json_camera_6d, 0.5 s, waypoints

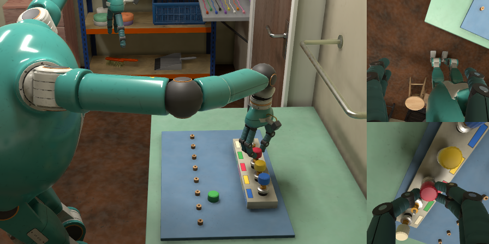R 216 81 1462, 1 87 49, -83 28 -49, 22, tips 0 -20 145, 12 20 146, -12 19 146. L -222 -292 1690, 0 87 49, 33 46 -82, 126, tips 0 75 145, 12 -74 147, -12 -74 147. Base. Camera 880, 0 -87 -49
{"right": {"position": [0.216, 0.081, 1.462], "rotation": [0.560, 0.404, -0.724, -0.829, 0.279, -0.485], "gripper": 0.022, "thumb": [0.000, -0.020, 0.145], "index": [0.012, 0.020, 0.146], "middle": [-0.012, 0.019, 0.146]}, "left": {"position": [-0.222, -0.292, 1.690], "rotation": [0.943, -0.166, 0.290, 0.334, 0.458, -0.824], "gripper": 0.126, "thumb": [0.000, 0.075, 0.145], "index": [0.012, -0.074, 0.147], "middle": [-0.012, -0.074, 0.147]}, "base": [0.000, 0.000, 0.000]}

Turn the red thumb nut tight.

{"right": {"position": [0.216, 0.082, 1.460], "rotation": [-0.477, 0.432, -0.765, -0.879, -0.227, 0.420], "gripper": 0.008, "thumb": [0.000, -0.005, 0.139], "index": [0.012, 0.008, 0.142], "middle": [-0.012, 0.008, 0.142]}, "left": {"position": [-0.223, -0.292, 1.690], "rotation": [0.943, -0.165, 0.290, 0.334, 0.458, -0.824], "gripper": 0.126, "thumb": [0.000, 0.075, 0.145], "index": [0.012, -0.074, 0.147], "middle": [-0.012, -0.074, 0.147]}, "base": [-0.001, 0.000, 0.000]}
